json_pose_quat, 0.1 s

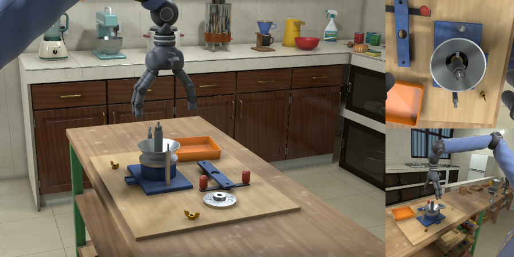R 734 -53 238, 1 0 -100, -100 5 -1, 145, tips 0 -84 177, 15 83 178, -15 83 178. Base. Camera 206 -1338 616, 41 86 -30, 90 -43 2
{"arm": {"position": [0.734, -0.053, 0.238], "rotation": [0.001, -0.688, 0.726, -0.004], "gripper": 0.145, "thumb": [0.000, -0.084, 0.177], "index": [0.015, 0.083, 0.178], "middle": [-0.015, 0.083, 0.178]}, "base": [0.000, 0.000, 0.000]}

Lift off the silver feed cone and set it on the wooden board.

{"arm": {"position": [0.718, -0.047, 0.231], "rotation": [-0.002, -0.688, 0.725, 0.002], "gripper": 0.144, "middle": [-0.015, 0.082, 0.178]}}
